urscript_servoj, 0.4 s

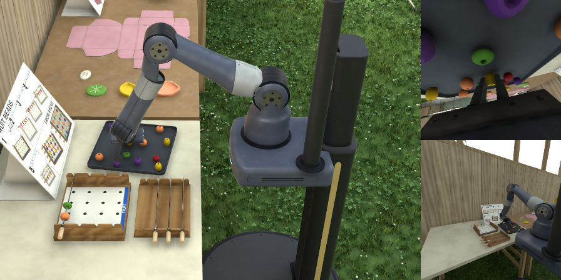R joints 1 70 83 -67 49 -37, 521 -166 25, 1 -70 -71, 100 2 -1, 20. Torso joints 590. Base. Camera 316 1633 1376, -4 -80 -60, -100 3 2
servoj([0.0224, 1.2202, 1.4510, -1.1687, 0.8634, -0.6441])
rq_move(208)
set_torso([0.590])
set_base([0.000, 0.000, 0.0000])

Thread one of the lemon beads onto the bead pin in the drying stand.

servoj([0.0627, 1.0497, 1.4970, -0.9784, 0.8069, -0.8807])
rq_move(255)
set_base([0.000, 0.000, 0.0001])
